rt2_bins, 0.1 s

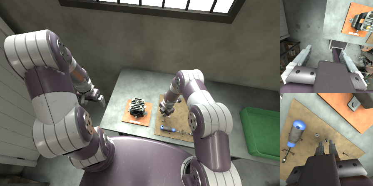R 429 -76 855, 0 0 -100, 68 73 0, 20. L 300 333 1084, -1 0 -100, 0 -100 0, 94. Base. Camera 11 16 1721, 54 11 -84, 21 -98 0

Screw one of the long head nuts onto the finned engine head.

0 128 128 122 128 128 128 201 128 128 128 128 128 128 0 128 128 128
